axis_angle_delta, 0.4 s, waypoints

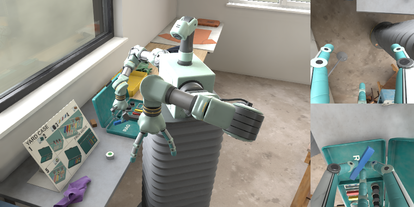R 273 -351 90, 2 1 -100, 35 -94 0, 16, tips 0 -20 147, 12 9 146, -11 9 146. L 269 363 447, 0 0 -100, 0 -100 0, 142, tips 0 82 147, 71 -41 147, -71 -41 147. Base. Camera 470 1083 1079, -24 -82 -52, -97 26 4

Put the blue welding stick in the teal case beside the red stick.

right position: -8.5 -7.0 0.5; rotation: -0.01 -0.07 -1.00 34.3; gripper: 0.2; thumb: 0.0 0.6 -0.2; index: -0.3 -0.4 -0.2; middle: 0.3 -0.4 -0.2
left position: 0.0 0.0 0.0; rotation: 0.48 -0.85 -0.21 0.1
base: 0.0 0.0 0.0
